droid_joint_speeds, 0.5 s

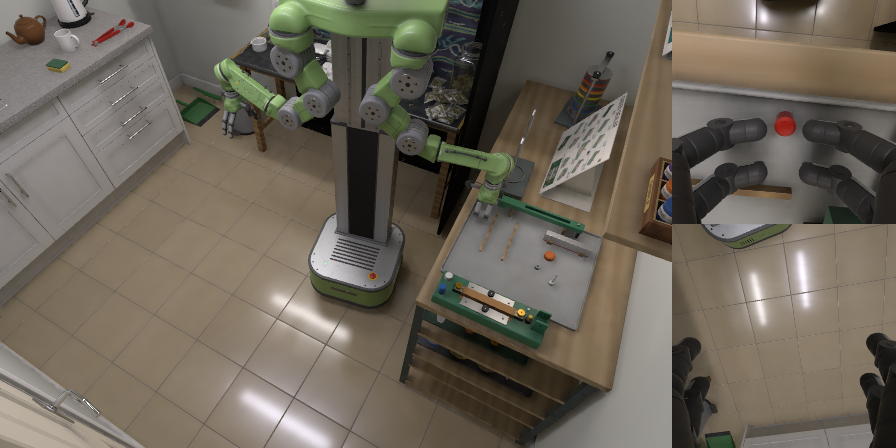R joints 101 -37 74 77 118 151 35, 21 -514 143, 0 0 -100, 95 -31 0, 126, tips 18 -74 147, 18 74 147, -18 74 147, -18 -74 147. L joints 91 -39 76 50 34 -106 -63, 76 528 12, 0 0 -100, -99 11 0, 24, tips 18 20 131, 18 -20 131, -18 -20 131, -18 20 131. Torso joints 787. Base. Camera 1272 403 1341, -57 -23 -79, -33 94 -4

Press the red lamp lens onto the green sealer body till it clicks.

[0.00, 0.00, 0.00, 0.00, 0.00, 0.00, 0.00, 0.00, 0.000, 0.000, 0.000, 0.000, 0.000, 0.000, 0.000, 0.000, 0.000, 0.000, 0.000, 0.000, 0.00, 0.01, -0.01, 0.00, -0.01, 0.01, 0.00, 0.86, 0.000, -0.009, 0.000, 0.000, 0.008, -0.001, 0.000, 0.007, -0.001, 0.000, -0.009, 0.000, 0.000, 0.000, 0.000, 0.000]
